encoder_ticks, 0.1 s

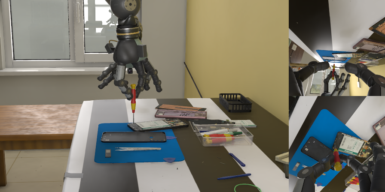R joints 83 2 -108 112 -76 -18 157, 341 48 807, 8 3 -100, 73 68 8, 5, tips 0 -13 144, 23 78 145, 0 11 146, -23 78 145. L joints 76 80 -119 112 -29 24 -63, 348 263 786, 0 -71 -70, 100 0 0, 29, tips 0 25 129, 23 -102 129, 0 -22 131, -23 -103 129. Torso joints 726. Base. Camera 307 -1061 1051, 6 97 -22, 100 -6 0
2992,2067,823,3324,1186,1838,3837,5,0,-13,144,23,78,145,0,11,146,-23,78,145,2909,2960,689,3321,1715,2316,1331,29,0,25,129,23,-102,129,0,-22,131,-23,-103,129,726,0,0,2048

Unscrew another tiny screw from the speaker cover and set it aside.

2997,2063,811,3320,1199,1840,3833,0,0,6,135,23,78,145,0,-19,130,-23,78,145,2908,2959,688,3320,1716,2316,1331,29,0,25,129,23,-102,129,0,-22,130,-23,-102,130,727,0,0,2048
